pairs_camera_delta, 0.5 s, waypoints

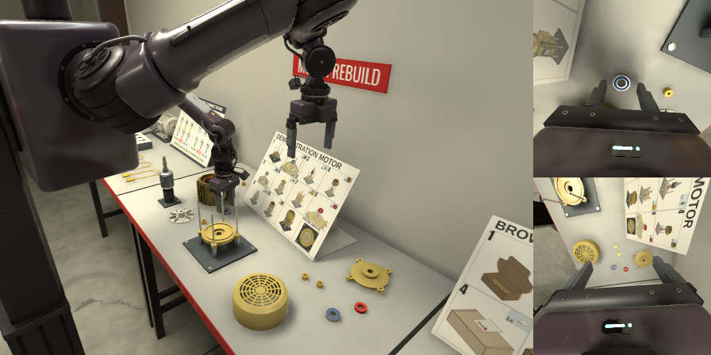R 110 -74 806, -2 90 44, 83 -23 51, 110. L -150 103 1173, -2 90 43, -58 34 -74, 55. Base. Camera 635, 2 -90 -43

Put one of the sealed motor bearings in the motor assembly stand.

R: position x=+0 y=+0 z=+0 | L: position x=+1 y=+12 z=+6 rotation rx=+0.1 ry=-0.2 rz=+0.1 | base forward=+0 left=+0 turn_left=+0.0
